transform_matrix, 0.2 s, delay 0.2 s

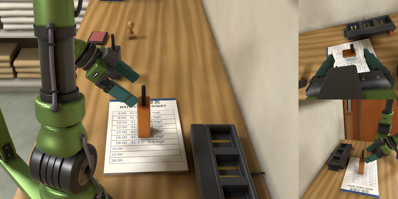R 283 137 162, 53 -52 -67, -71 -71 0, 94. Camera -168 -371 643, 56 56 -61, 71 -71 0
matrix: 0.471 -0.706 0.528 0.283 -0.474 -0.708 -0.523 0.137 0.744 -0.004 -0.669 0.162; gripper: 0.094

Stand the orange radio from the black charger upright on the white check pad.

matrix: 0.473 -0.707 0.527 0.266 -0.474 -0.708 -0.524 0.154 0.743 -0.002 -0.669 0.217
